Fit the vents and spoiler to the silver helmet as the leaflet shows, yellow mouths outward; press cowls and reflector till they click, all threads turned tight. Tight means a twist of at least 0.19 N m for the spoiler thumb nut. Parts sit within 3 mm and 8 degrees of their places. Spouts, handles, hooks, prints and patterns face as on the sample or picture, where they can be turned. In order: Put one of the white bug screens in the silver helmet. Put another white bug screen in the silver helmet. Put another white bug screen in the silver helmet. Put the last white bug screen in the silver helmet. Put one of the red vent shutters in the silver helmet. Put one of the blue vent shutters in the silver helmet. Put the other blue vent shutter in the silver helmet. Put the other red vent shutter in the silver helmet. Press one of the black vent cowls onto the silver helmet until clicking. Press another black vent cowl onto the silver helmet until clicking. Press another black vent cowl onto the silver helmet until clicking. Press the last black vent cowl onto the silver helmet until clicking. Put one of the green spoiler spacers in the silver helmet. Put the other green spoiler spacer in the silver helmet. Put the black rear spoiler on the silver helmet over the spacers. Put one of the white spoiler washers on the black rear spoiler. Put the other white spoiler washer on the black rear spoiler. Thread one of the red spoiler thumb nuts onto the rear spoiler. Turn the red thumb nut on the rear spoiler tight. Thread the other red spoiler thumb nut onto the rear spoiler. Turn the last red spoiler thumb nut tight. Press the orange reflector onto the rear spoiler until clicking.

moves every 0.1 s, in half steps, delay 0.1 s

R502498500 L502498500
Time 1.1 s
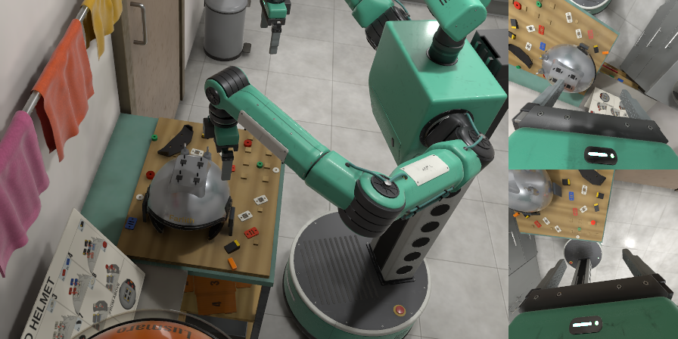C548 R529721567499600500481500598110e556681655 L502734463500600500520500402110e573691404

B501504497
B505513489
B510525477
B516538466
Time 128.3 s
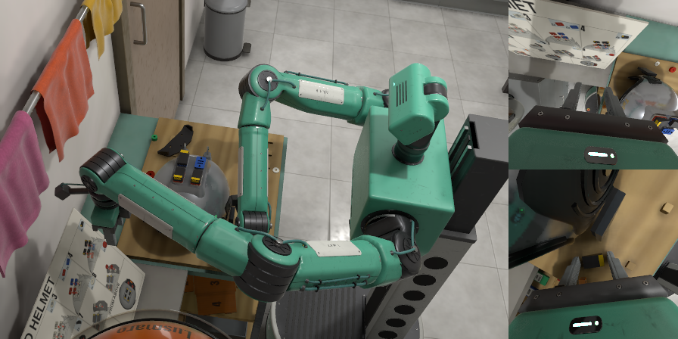C548 R513828465480593531584500555053e527732530 L445759424500600500510500600045e526710379

R502498502500500502476
hold
hold
hold
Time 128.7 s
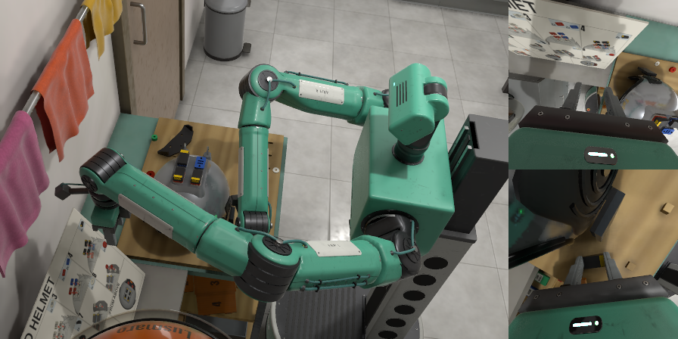C548 R513828465479593531584501555039e527732530 L445759424500600500510500600045e526710379

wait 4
R502500500
hold
hold
R502486498500500500500
R504470494500498500500
R506444494500490498500
R506422494502480494500e512456514
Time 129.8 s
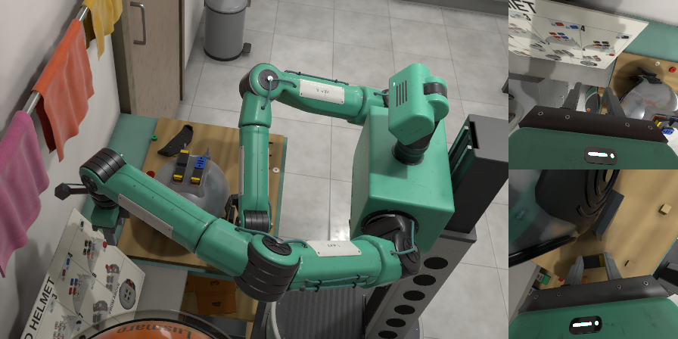C548 R514824464479593531583500556039e528729530 L445760424500600500510500600045e526710379

R498402500500472494500
R494392504498466496500
R486388510496464498500
R483388517498464498500
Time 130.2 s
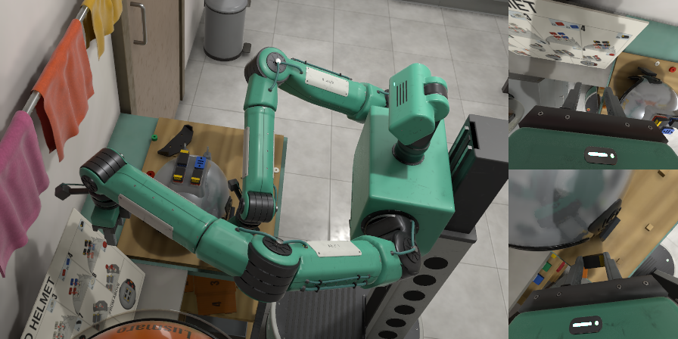C548 R513804464476594526569498572039e531717538 L445759424500600500510500600045e526710379

R477390523498464500500
R471394527498464500500
R465398535498464500500
R461404543498464502500e522474567
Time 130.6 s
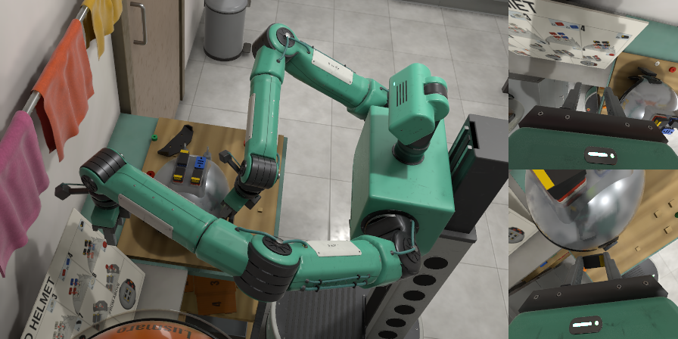C548 R507781468471594517548499588039e536710552 L445759424500600500510500600045e526710379

R456414551500464504500e522482569
R452424558500464504500e520494569
R450444564500468504500e516506570
R450462564500474504500e512512566
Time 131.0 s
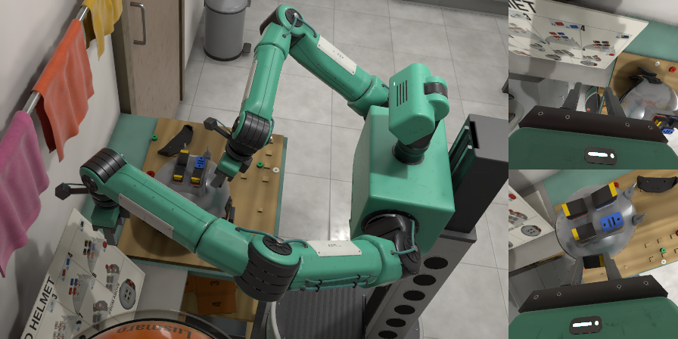C548 R497764479466594508523500597039e540707567 L445760424500600500510500600045e526710379

R458484557500480504500e506518554
R467500547500488502500e503520542
R479514533
R489520520
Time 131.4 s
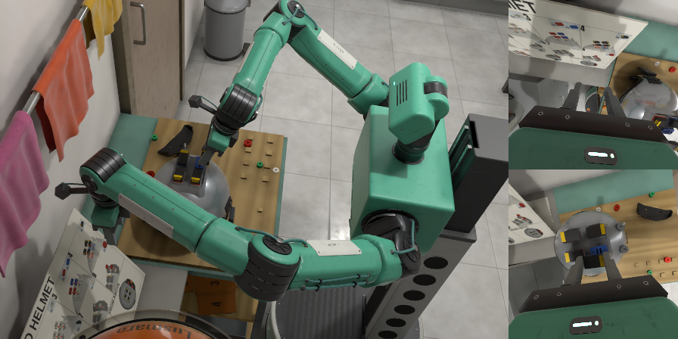C548 R489761490463593504511500599039e542710576 L445760424500600500510500600045e526710379

R496516510
R502512504
R504506500
R504504500
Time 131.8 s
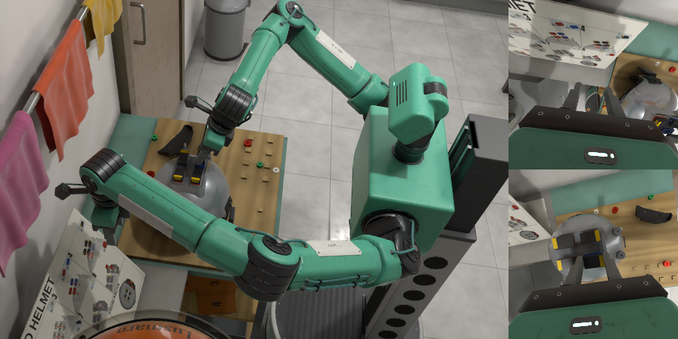C548 R488765492463593504511500599039e541712577 L445759424500600500510500600045e526710379

hold
hold
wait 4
R498500502500498500500
R496504502
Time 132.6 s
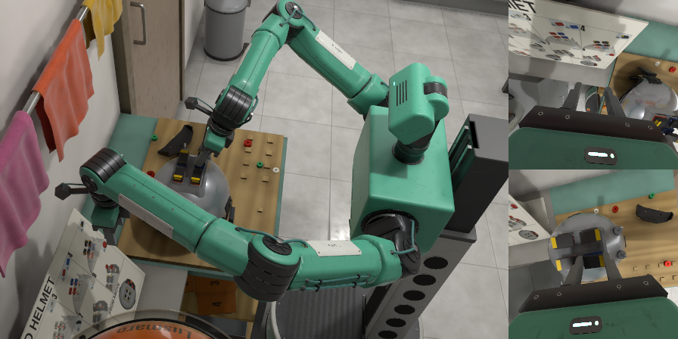C548 R488765492463593504511500599039e541712577 L445759424500600500510500600045e526710379

R498506502
R500506502
R502506502
R504506502
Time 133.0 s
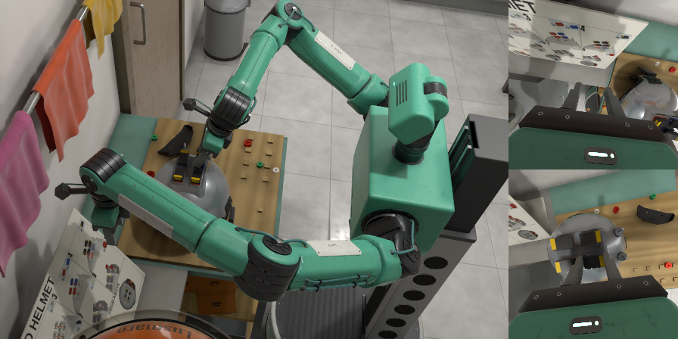C548 R487767492463593504510500599039e540713577 L445759424500600500510500600045e526710379

R504510502
R502514502
R502520502
R502528502
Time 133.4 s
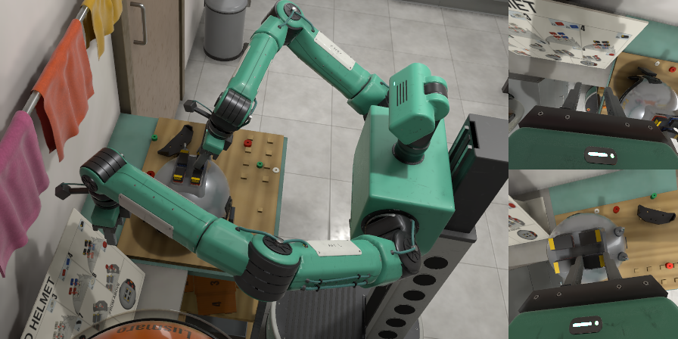C548 R487768492462593504510500599039e540714577 L445759424500600500510500600045e526710379

R502534502
R502538502
hold
hold
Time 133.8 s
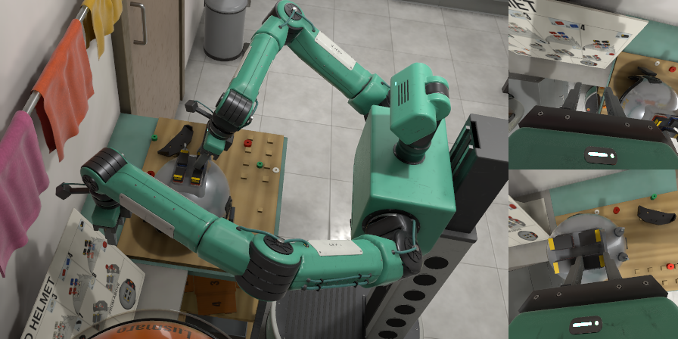C548 R487768492461592504510500599039e540714577 L445759424500600500510500600045e526710379

R502526502
R502516502
R502506500
R502500502500498498510
R502498502500498500506
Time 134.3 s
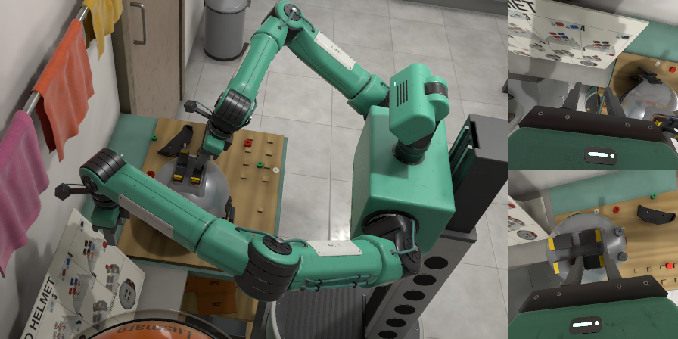C548 R487768492463593504510500599040e540714577 L445760424500600500510500600045e526710379

hold
R504496500
hold
hold
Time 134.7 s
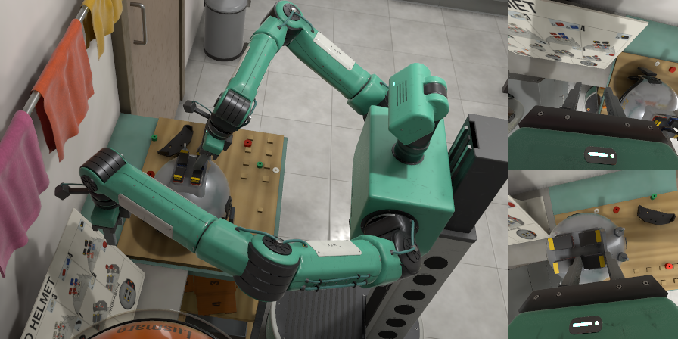C548 R487768492463593504510500600045e540714577 L445759424500600500510500600045e526710379

hold
R502488502
R504474504
R512464510498500496500
R523462521498500490488
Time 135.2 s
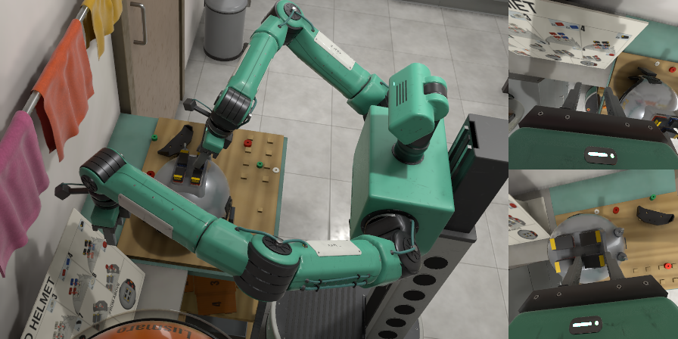C548 R487765492463593504510500600045e541712578 L445759424500600500510500600045e526710379

R541480545497500484500e521496539
R560504566497500480500
R570528574499500478500
R572542574499498478500
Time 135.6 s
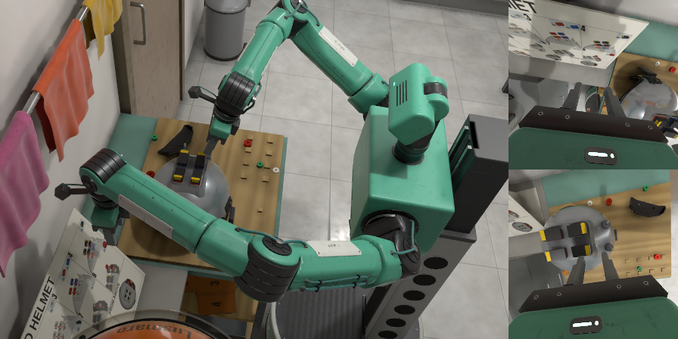C548 R496763502475597502510500600033e547713589 L445759424500600500510500600045e526710379

R568554570497498476500
R566562568497498476500
R562570564499500478500e526544559
R558574560499500480500e528544555
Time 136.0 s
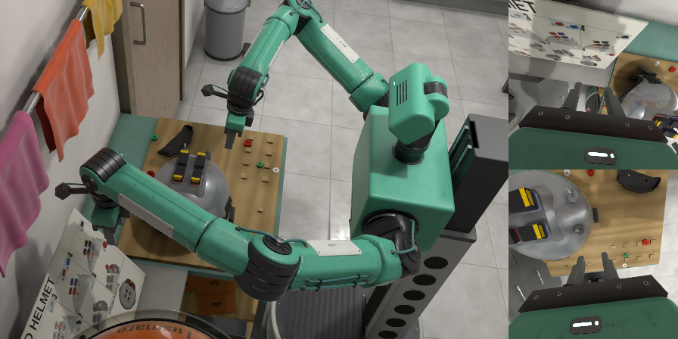C548 R510775516490600500508500600033e553722604 L445759424500600500510500600045e526710379

R554576556500498486500e528546553
R552578554500498492500e532548553
R552580554500498496500e536548551
R550580554e540550551
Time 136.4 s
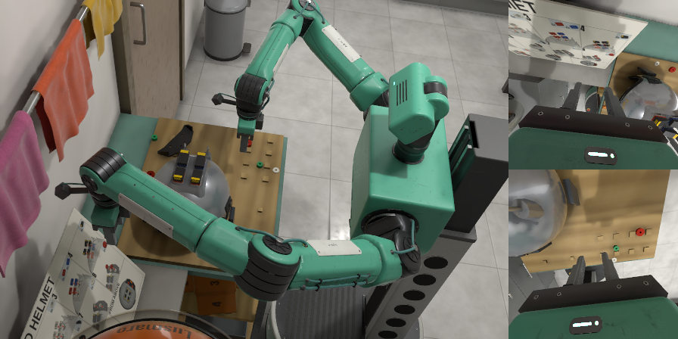C548 R521791528499600500507500600033e560732615 L445759424500600500510500600045e526710379

R548578552e544548551
R546578551500500498500e543544545
R541572545
R533566535500500500500
